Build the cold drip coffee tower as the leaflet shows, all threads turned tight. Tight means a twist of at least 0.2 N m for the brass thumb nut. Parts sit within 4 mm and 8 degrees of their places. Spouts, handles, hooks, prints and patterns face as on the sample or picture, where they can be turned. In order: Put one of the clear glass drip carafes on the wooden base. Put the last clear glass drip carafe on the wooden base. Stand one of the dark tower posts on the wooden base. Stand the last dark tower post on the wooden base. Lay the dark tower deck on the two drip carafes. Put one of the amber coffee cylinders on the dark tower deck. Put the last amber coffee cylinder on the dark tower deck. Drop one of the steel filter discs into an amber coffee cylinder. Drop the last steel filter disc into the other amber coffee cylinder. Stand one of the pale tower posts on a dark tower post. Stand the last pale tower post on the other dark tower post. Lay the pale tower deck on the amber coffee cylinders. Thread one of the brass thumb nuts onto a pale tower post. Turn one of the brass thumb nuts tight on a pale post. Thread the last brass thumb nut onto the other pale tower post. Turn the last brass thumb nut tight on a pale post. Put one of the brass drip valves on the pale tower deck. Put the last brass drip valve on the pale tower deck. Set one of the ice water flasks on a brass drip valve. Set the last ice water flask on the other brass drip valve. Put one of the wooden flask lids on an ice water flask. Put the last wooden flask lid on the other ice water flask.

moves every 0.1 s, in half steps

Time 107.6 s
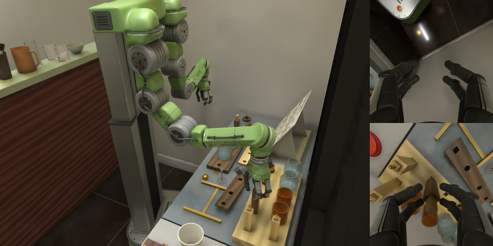C530 R559691440500600500471500596031t519477646i518524647m482524647r482476647e493642477 L525704664500600500449500586051t519534646i518466646m482466646r482533646e491651596

Rt500505500i500495500m500495500r500505500
Rt500505500i500495500m500495500r500505500
Rt500505500i500495500m500495500r500505500
Rt500505500i500495500m500495500r500505500
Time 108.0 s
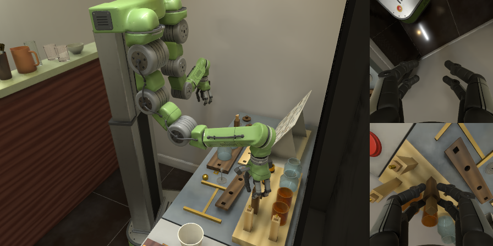C530 R559691440500600500471500596019t519483646i518518647m482518647r482482647e493642477 L525704664500600500449500586051t519534646i518466646m482466646r482533646e491651596

Rt500505500i500495500m500495500r500505500
Rt500504500i500495500m500495500r500505500
Rt500505500i500495500m500495500r500505500
Rt500505500i500495500m500495500r500505500
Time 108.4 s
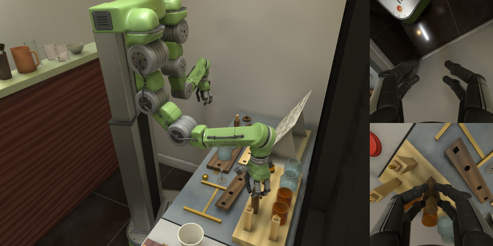C530 R559691440500600500471500596007t519489646i518512647m482513647r482488647e493642477 L525704664500600500449500586051t519534646i518466646m482466646r482533646e491651596

Rt500505500i500495500m500495500r500505500
Rt500505500i500495500m500495500r500505500
Rt499500500i500497500m500499500r500501500
Rt500504498i500492496m500491496r500509496
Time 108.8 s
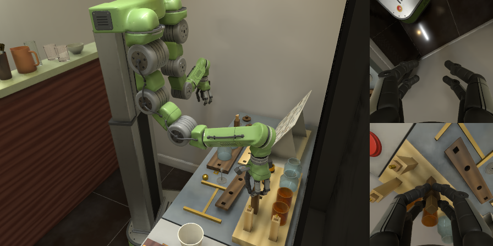C530 R559691440500600500471500596002t518491647i518509647m482510648r482490647e493642477 L525704664500600500449500586051t519534646i518466646m482466646r482533646e491651596

Rt500511494i500483491m500482491r500518491
Rt500517491i500477487m500475486r500525486
hold
hold
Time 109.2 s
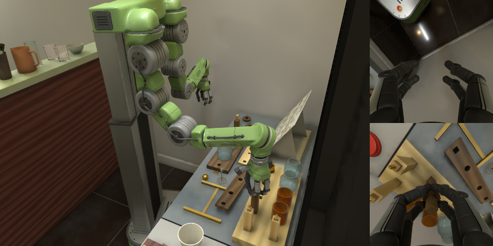C530 R559691440500600500471500596000t519494645i518507646m482508646r482492646e493642477 L525704664500600500449500586051t519534646i518466646m482466646r482533646e491651596

R500474500 L498496500
R498452502 L498494500
R496450508 L498494500
R491460522
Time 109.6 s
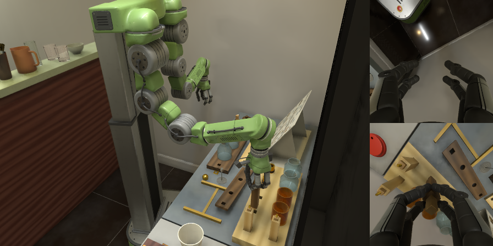C530 R559682441500600500471500596000t519494645i518507646m482508646r482492646e493639477 L525703664500600500449500586051t519534646i518466646m482466646r482533646e491651596

R483472548
R474480573
R468486589
R466488597e449490539 Le500502500
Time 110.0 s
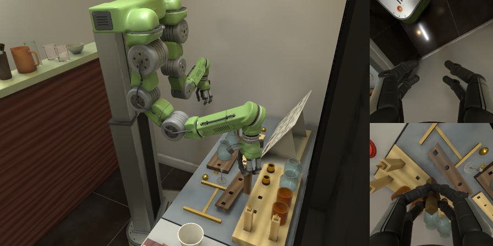C530 R553678457501600499471501596000t519494645i518507646m482508646r482492646e486639483 L525703664500600500449500586051t519534646i518466646m482466646r482533646e491651596

R463488601e445482537 Le500504500
R463486601e447480529 Le500504500
R465488601e449482523 Le500504500
R465488599e454486517
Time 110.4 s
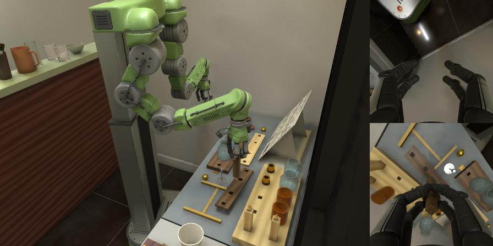C530 R546675479501600499471501596000t519494645i518507646m482508646r482492646e474636490 L525703664500600500449500586051t519534646i518466646m482466646r482533646e491652596

R465490599502502500500e460486509 Le500500500
R465494599e464490505
R465504601e472502499
R465512599
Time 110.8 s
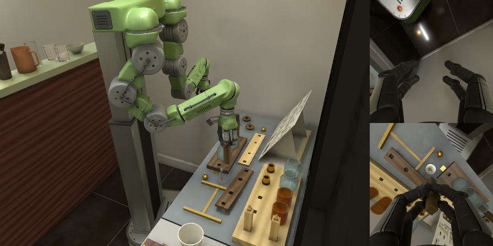C530 R539675501501600499472501596000t519494645i518507646m482508646r482492646e466634491 L525703664500600500449500586051t519534646i518466646m482466646r482533646e491652596

R466522593
R470530585
R478534561
R487534538
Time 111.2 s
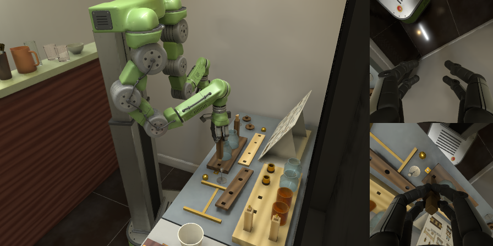C530 R533681517501600499472501596000t519494645i518507646m482508646r482492646e464639490 L525703664500600500449500586051t519534646i518466646m482466646r482533646e491652596

R494530518
R496524504
R498514498
hold
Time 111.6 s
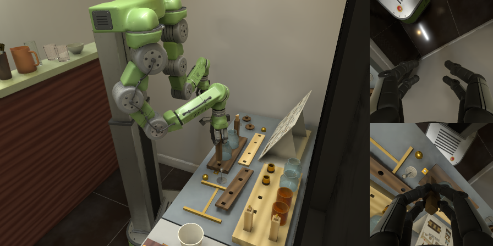C530 R533686518500600500472500596000t519494645i518507646m482508646r482492646e464641490 L525703664500600500449500586051t519534646i518466646m482466646r482533646e491652596

hold
hold
R498502500
R498506500
R500508498
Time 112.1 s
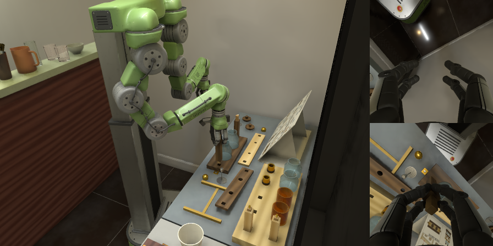C530 R533687518500600500472500596000t519494645i518507646m482508646r482492646e463642490 L525703664500600500449500586051t519534646i518466646m482466646r482533646e491652596

R500510498
R498512500
R498510500500502500500
R498510498
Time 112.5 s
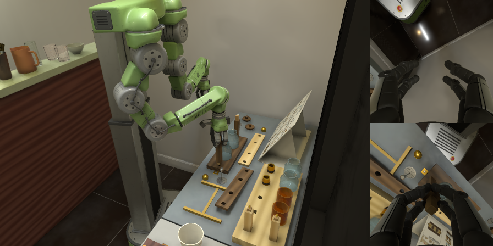C530 R533689519500600500473500596000t519494645i518507646m482508646r482492646e463643490 L525703664500600500449500586051t519534646i518466646m482466646r482533646e491652596

R498510498
R498510498
R498510498
R496514496
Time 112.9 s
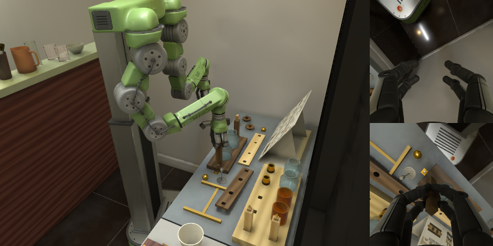C530 R533691518500600500473500596000t519494645i518507645m482508646r482492646e463643490 L525703664500600500449500586051t519534646i518466646m482466646r482533646e491652596

R496516496
R498518496
R498520496
R496522496
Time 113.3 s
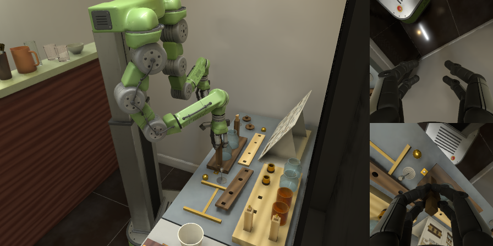C530 R533692518501600500473500596000t519494645i518506645m482508645r482492646e463644490 L525703664500600500449500586051t519534646i518466646m482466646r482533646e491652596

R496524496
hold
hold
R496514494
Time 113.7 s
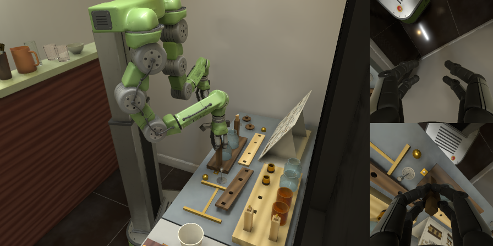C530 R533693518501600500473500596000t519494645i518506645m482508645r482492646e463644490 L525703664500600500449500586051t519534646i518466646m482466646r482533646e491652596

R494516494t499521487i501469480m501468479r501533478
R494518492t499527482i501462472m501461471r501540470
R492520492t499527481m501460470r501540469
R492520492i501461471
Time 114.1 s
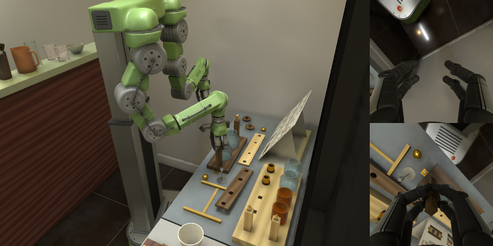C530 R533694518501600501473500596000t519495644i518506645m482507645r482493645e462644489 L525703665500600500449500586051t519534646i518466646m482466646r482533646e491652596

Ri501461471m501460470r501541469
hold
R494516494498500504500
hold
hold
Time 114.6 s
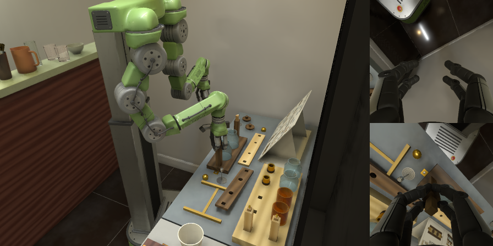C530 R533694518501600501473499596000t520495644i518506645m482507645r482493645e462645489 L525703665500600500449500586051t519534646i518466646m482466646r482533646e491652596

R498508498
R500500504496500504500i500461469r500540469
R500498504
hold
